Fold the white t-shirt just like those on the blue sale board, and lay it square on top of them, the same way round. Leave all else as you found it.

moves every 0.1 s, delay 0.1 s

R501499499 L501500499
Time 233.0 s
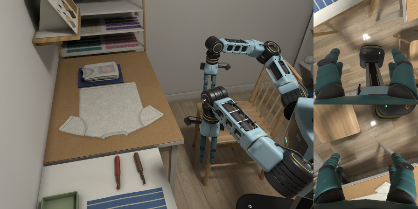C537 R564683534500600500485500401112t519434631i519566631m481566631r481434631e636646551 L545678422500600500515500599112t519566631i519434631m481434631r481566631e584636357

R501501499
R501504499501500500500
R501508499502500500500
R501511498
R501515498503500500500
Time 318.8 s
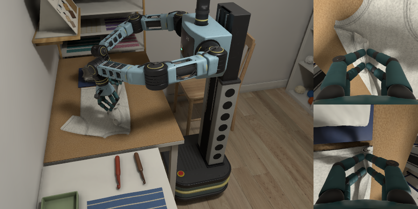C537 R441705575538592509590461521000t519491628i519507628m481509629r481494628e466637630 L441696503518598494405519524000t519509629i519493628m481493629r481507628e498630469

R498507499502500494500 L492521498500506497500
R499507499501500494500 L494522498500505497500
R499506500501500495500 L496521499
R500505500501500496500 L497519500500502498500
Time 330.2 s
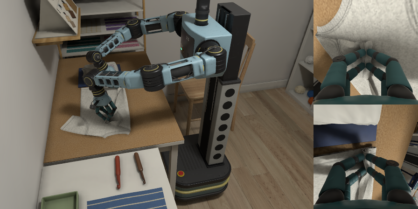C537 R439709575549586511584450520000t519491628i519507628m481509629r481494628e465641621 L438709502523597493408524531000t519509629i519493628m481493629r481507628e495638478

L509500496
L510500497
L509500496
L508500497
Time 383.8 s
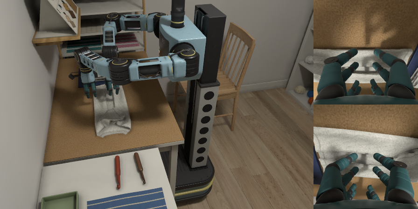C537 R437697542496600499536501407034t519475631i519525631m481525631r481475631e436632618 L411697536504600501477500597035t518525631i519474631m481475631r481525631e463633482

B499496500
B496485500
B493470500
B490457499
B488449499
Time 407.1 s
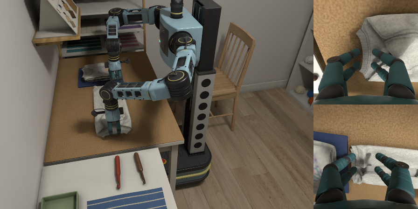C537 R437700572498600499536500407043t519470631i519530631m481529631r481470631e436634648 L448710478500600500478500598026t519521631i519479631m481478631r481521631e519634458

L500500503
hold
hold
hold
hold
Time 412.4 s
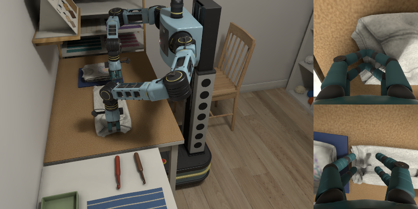C537 R437700572498600499536500407043t519470631i519530631m481529631r481470631e436635648 L447712480499600500478500598000t519506627i519497626m481495627r481504627e518634458

L502502494
L503502494
L503502495
L503502495
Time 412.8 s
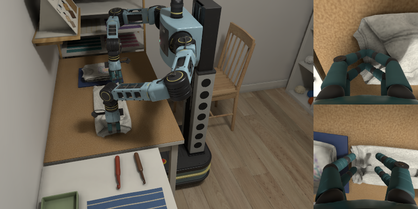C537 R437700572498600499536500407043t519470631i519530631m481529631r481470631e436635648 L448712478499600500478500598000t519506627i519497626m481495627r481504627e518634458

L502502495
L502502495
hold
L502502497
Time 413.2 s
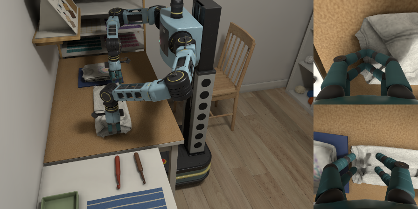C537 R437700572498600499536500407043t519470631i519530631m481529631r481470631e436635648 L448712477499600500478500598000t519506627i519497626m481495627r481504627e519634458

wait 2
L501500500500500500500
L501500499
L501501498500499499500
L502500497t500482490
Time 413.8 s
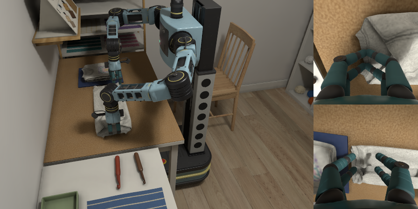C537 R437700572498600499536500407043t519470631i519530631m481529631r481470631e436635648 L448712477499600500478500598000t519506628i519497626m481495627r481504627e519634458

L502498497
L502497496
L502496495r500474482
L501496495500499500500
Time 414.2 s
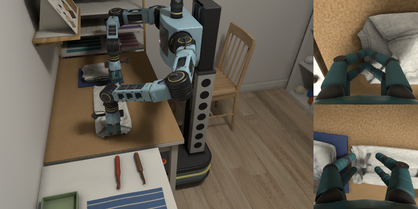C537 R437700572498600499536500407043t519470631i519530631m481529631r481470631e436635648 L449712476500600500477500597000t519506628i519497626m481495627r481504627e520634457

L502497496i500525483
L502497496m500527482
L502498495
L502498495t500502503i500496505m500497504r500504504
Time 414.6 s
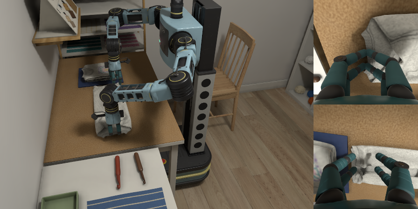C537 R437700572498600499536500407043t519470631i519530631m481529631r481470631e436634648 L449711474500600500477500597000t519507628i519497626m481495627r481504627e521634457

hold
L501499499t500500502i500497503m500499503r500502503
Lt500497501i500502501m500502501r500498501
Lt500496500i500504500m500504500r500497500
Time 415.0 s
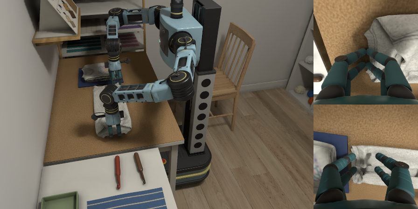C537 R437700572498600499536500407043t519470631i519530631m481529631r481470631e436634648 L449711473500600500477500597000t519508631i519493631m481492631r481508631e521634457

L501498502t500495500m500505500r500496500
L501496504t500494500i500505500m500505500r500495500
L501494506t500493500i500506500m500506500
L500493508t500494499m500506499r500493499
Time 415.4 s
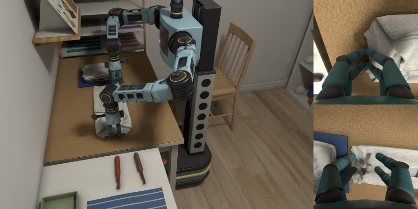C537 R437700572498600499536500407043t519470631i519530631m481529631r481470631e436634648 L449710473500600500477500597000t519506633i519493633m481494632r481507632e521634457

L499495510t500487493i500518490m500518491r500483491
L499497512t500477486i500533478m500532479r500469480
L499498513t500471480i500542467m500541468r500460469
L498499514t500500499i500502498m500501498r500499499
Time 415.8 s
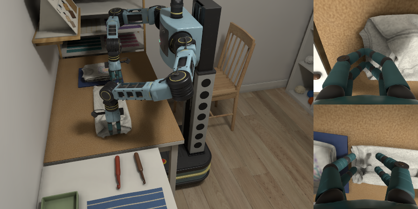C537 R437700572498600499536500407043t519470631i519530631m481529631r481470631e436634648 L449709476500600500477500597000t519504632i519494633m481495633r481505632e521634457

L498499513
L498500513
L498501511t500497499i500505498m500505498r500496498
L499502510t500492496i500513494m500513494r500488494
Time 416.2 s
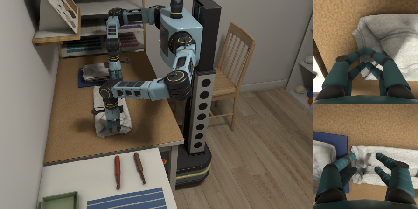C537 R437700572498600499536500407043t519470631i519530631m481529631r481470631e436634648 L448709480500600500477500597000t519506632i519493632m481493632r481506632e519634458

L499502507t500494497i500510495m500510496r500491496
Lt500498499i500505498m500504499r500496499
Lm500504498r500496498
Li500505498
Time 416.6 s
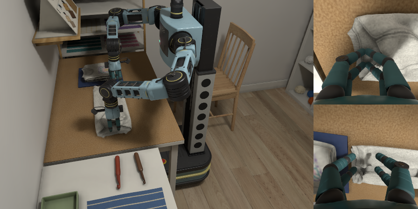C537 R437700572498600499536500407043t519470631i519530631m481529631r481470631e436634648 L448710481500600500477500597000t519505632i519493632m481494632r481506632e518634458

Lt500486494i500520491m500519491r500482491
Lt500477488i500533480m500532480r500470481
Lt499471481i500541468m500540469r500461470
Li500541468
Lt499500500i500502499m500501500r500500499
Lt500503500i500501499m500499500r500501500
Li500501498m500499499
